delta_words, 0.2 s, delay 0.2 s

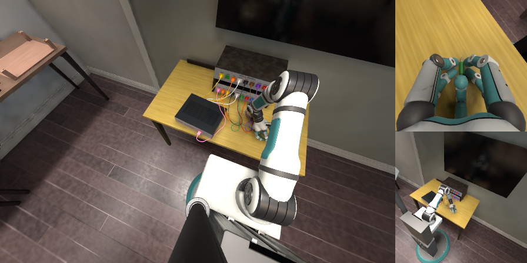R 470 856 348, 47 70 -54, -82 58 4, 23, tips 0 -22 147, 21 -7 147, 9 13 146, 12 -17 93, -16 -5 147. Base. Camera 1637, 0 91 42, 100 0 0

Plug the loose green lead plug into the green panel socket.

R down 8 tipaway 0 open 1t500500500i500501500m500500500r500500501l500500500 B500500500
